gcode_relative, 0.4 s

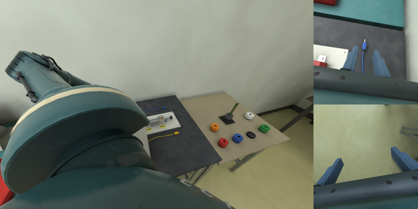R 275 -511 358, 0 0 -100, 0 100 0, 110. L -60 736 101, -68 21 -70, 36 93 -7, 34. Base. Head 55 41. Camera 78 70 586, 44 62 -65, 82 -57 0

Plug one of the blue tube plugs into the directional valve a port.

T2 G91 G1 X-3.0 Y0.9 Z-24.2 A2.1 B-0.4 C1.9 S33.7
